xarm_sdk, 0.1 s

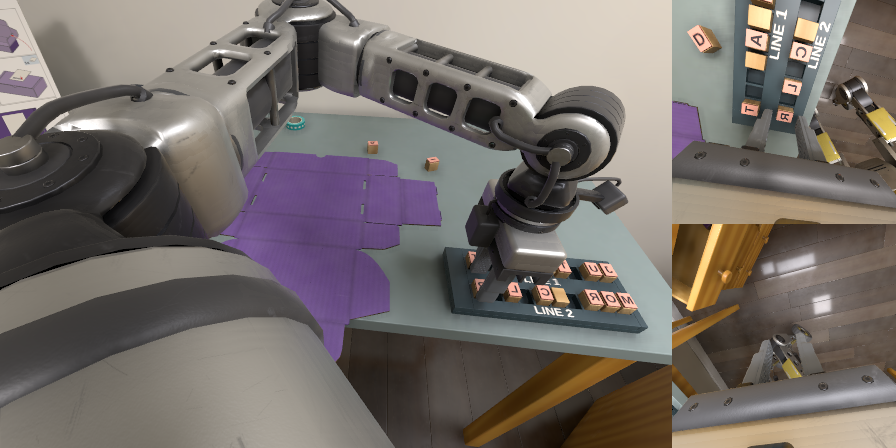R 271 -370 113, 0 0 -100, -68 -74 0, 34. L 377 139 48, 0 0 -100, -68 -73 0, 34. Base. Head 54 46. Camera 87 65 386, 41 57 -72, 81 -58 0
right.set_servo_cartesian([270.6, -370.0, 112.6, 179.9, 0.0, -42.7])
right.set_gripper_position(261)
left.set_servo_cartesian([377.1, 138.5, 47.5, 179.8, 0.0, -43.2])
left.set_gripper_position(261)
base.move(0.0, 0.0, 0.0)
head.move(54.3, 45.8)

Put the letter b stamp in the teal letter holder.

right.set_servo_cartesian([270.5, -369.9, 112.6, 179.9, 0.0, -42.7])
left.set_servo_cartesian([368.2, 153.6, 65.5, 179.8, 0.0, -44.2])
base.move(0.2, -0.1, 0.0)
